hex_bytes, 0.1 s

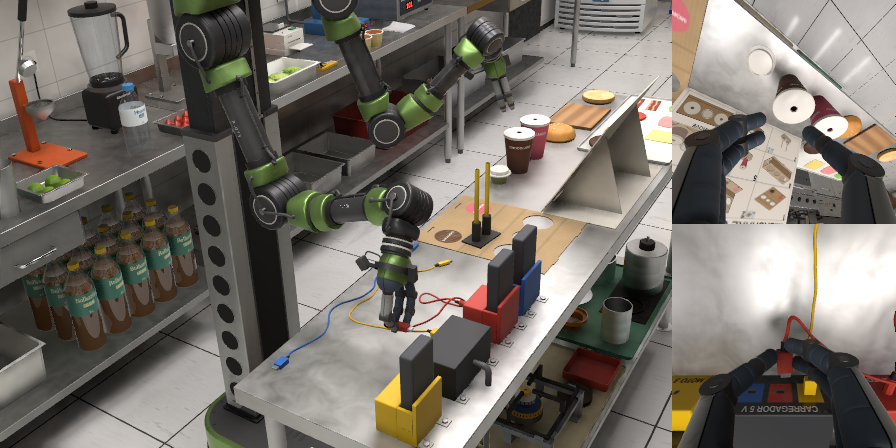R 61 895 1271, 2 100 -3, 51 1 86, 10, tips 0 -15 144, 12 9 146, -12 15 147. L 419 742 2070, 31 95 5, 7 -8 99, 40, tips 0 29 145, 12 -28 146, -12 -28 147. Base. Camera 965, -3 47 88, 100 7 0

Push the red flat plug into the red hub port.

7ED7F68138007FF80DFFF800800800800800800800800800800800800800800800AEF800800800800800800800800800800800800
